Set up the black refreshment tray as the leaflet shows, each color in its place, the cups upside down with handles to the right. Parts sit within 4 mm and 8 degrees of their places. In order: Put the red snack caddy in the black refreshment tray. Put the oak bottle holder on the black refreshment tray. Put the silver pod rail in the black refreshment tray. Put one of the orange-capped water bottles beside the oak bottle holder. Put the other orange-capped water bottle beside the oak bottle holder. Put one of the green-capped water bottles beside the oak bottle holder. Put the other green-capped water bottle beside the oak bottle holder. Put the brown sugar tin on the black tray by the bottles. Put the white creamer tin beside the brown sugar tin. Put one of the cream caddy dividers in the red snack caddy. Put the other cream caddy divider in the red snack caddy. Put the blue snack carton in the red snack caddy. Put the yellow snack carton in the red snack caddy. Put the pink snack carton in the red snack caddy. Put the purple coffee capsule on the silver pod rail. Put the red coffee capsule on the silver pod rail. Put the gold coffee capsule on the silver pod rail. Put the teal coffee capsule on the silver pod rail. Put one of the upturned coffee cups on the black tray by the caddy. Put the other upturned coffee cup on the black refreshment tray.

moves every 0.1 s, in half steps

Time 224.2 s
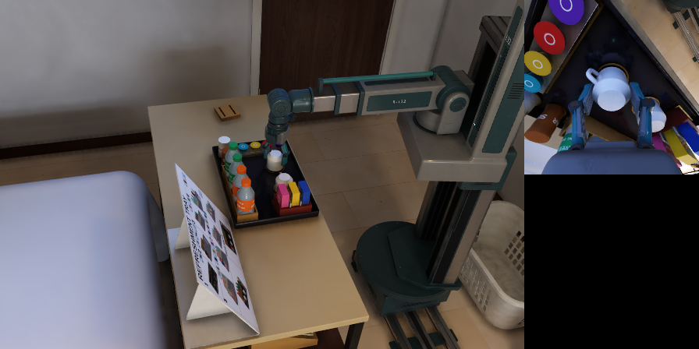C541 R519795609500600500585500448057e544738613

R500516500
R500514500
R500512500
hold
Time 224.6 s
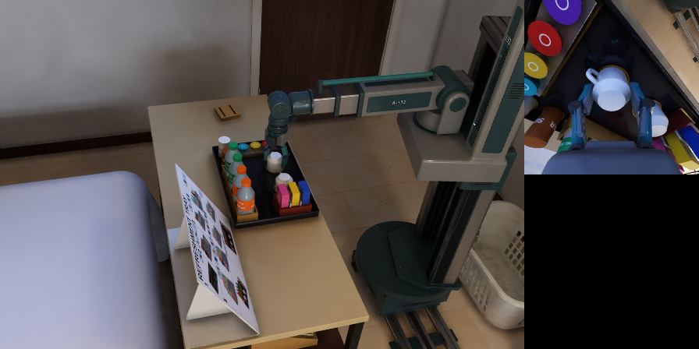C541 R519797609500600500585500448057e544739613

hold
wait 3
R500502500500500500514
hold
hold
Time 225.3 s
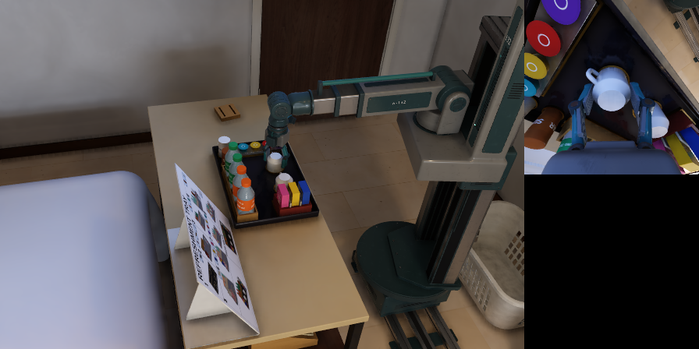C541 R519797609500600500585500448058e544740613

hold
hold
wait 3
R500490500
R500476500
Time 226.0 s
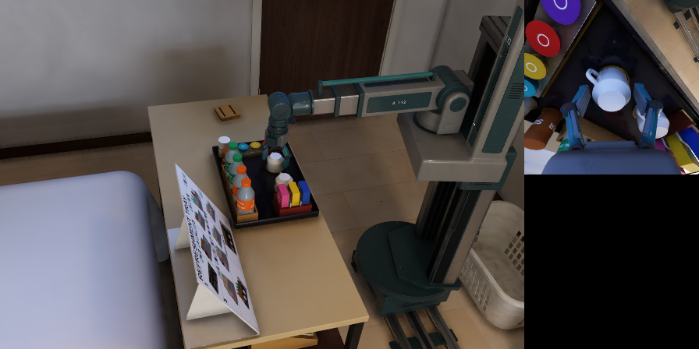C541 R519797609500600500585500448071e544740613

R500454500
R500434500500500500524
R500412500
R500396500
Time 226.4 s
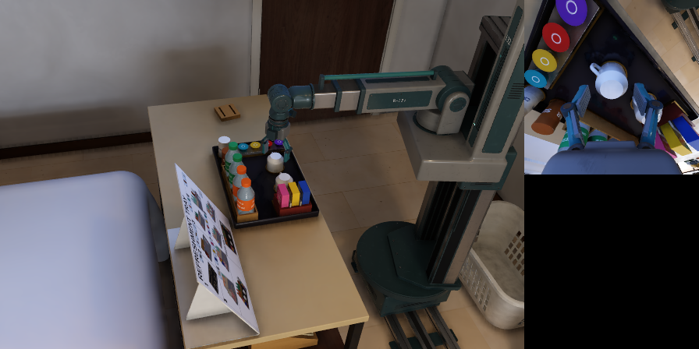C541 R519791609500600500585500448071e544733613

R500386500
R500382500
R500390500
R500400500
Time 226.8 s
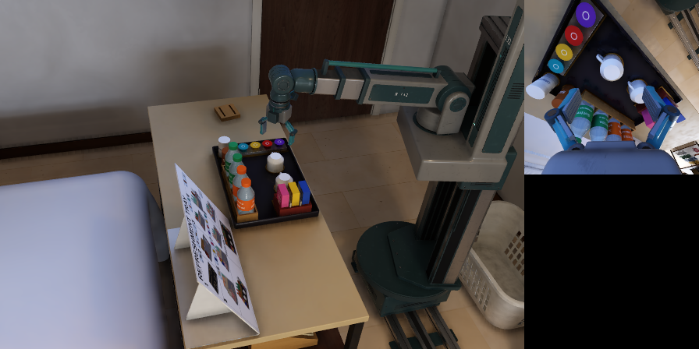C541 R519771609500600500585500448095e544718613

R500424500
R500444500
R500468500
hold
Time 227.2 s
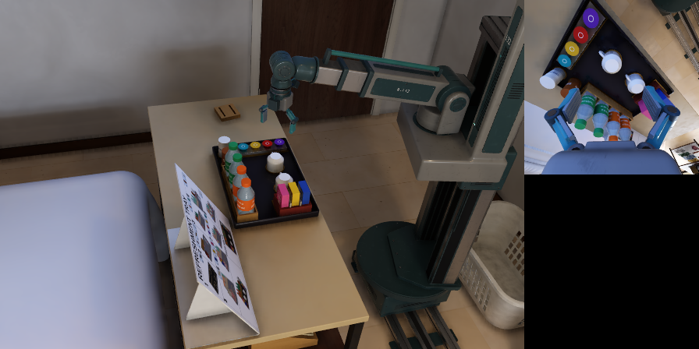C541 R519761609500600500585500448095e543709613

hold
hold
hold
hold
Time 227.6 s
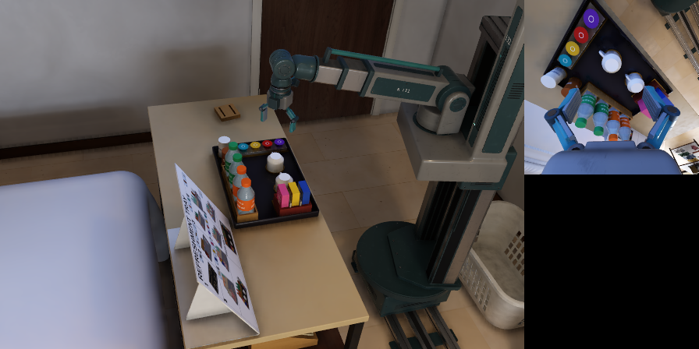C541 R519760609500600500585500448095e543709613

hold
hold
hold
hold
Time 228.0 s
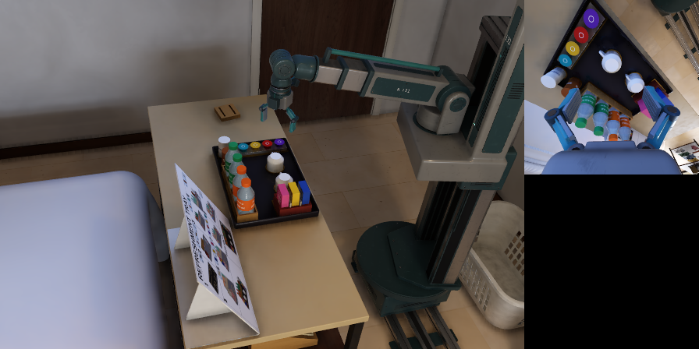C541 R519760609500600500585500448095e543709613

hold
hold
hold
hold
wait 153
done
